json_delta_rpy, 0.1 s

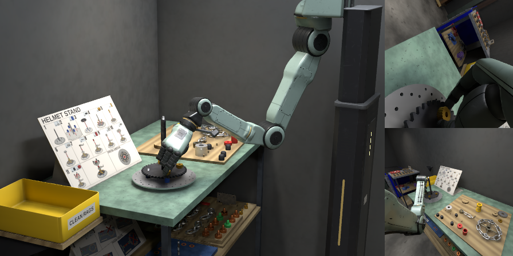R 416 545 65, 42 10 -90, -17 98 4, 9, tips 20 36 148, 21 76 150, 8 53 88, -13 49 78. Camera -607 2163 763, 48 -84 -27, -87 -49 0

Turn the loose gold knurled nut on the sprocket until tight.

{"arm": {"rotation": {"roll": 0.0, "pitch": -0.1, "yaw": -7.4}, "grip": 0.00, "thumb": {"thumb_x": 0.5, "thumb_y": 2.3, "thumb_z": -1.1}, "index": {"index_x": 0.3, "index_y": -2.3, "index_z": -0.6}}}
